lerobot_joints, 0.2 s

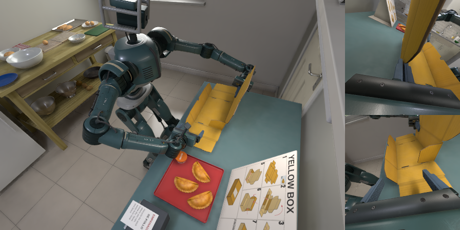R joints 99 64 -125 96 -11 52 -106, 442 -194 63, 2 91 -42, 100 -1 1, 104. L joints 71 31 -82 40 -23 82 -90, 588 145 63, -7 -96 -27, -98 2 19, 2. Torso joints 371. Base. Camera 649 -699 755, -36 58 -73, 89 46 -7
{"right_j1.pos": 98.8, "right_j2.pos": 64.5, "right_j3.pos": -124.8, "right_j4.pos": 96.5, "right_j5.pos": -10.7, "right_j6.pos": 52.0, "right_j7.pos": -106.4, "right_grip.pos": 94, "left_j1.pos": 71.4, "left_j2.pos": 30.8, "left_j3.pos": -82.0, "left_j4.pos": 39.9, "left_j5.pos": -23.2, "left_j6.pos": 82.1, "left_j7.pos": -90.0, "left_grip.pos": 2, "t1.pos": 371.1, "forward.pos": 0.0, "left.pos": 0.0, "turn_left.pos": 0.0}

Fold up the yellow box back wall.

{"right_j1.pos": 96.0, "right_j2.pos": 63.0, "right_j3.pos": -124.1, "right_j4.pos": 99.0, "right_j5.pos": -10.5, "right_j6.pos": 47.5, "right_j7.pos": -107.4, "right_grip.pos": 94, "left_j1.pos": 71.4, "left_j2.pos": 30.7, "left_j3.pos": -81.9, "left_j4.pos": 39.6, "left_j5.pos": -23.1, "left_j6.pos": 82.3, "left_j7.pos": -90.5, "left_grip.pos": 1, "t1.pos": 371.1, "forward.pos": 0.1, "left.pos": 0.2, "turn_left.pos": 0.0}
